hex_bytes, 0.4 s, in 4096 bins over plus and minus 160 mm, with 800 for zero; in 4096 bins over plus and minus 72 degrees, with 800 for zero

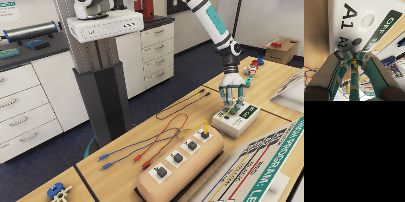R 324 502 628, 1 80 -60, 3 -60 -80, 12, tips 0 -14 149, 9 -3 147, 6 10 148, -9 13 150, -16 1 152. Base. Camera 581, -3 58 82, 100 6 0

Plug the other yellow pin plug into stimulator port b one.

800800800800800800C218007717D888A7CA80987688381979A8918197757A0820800800800
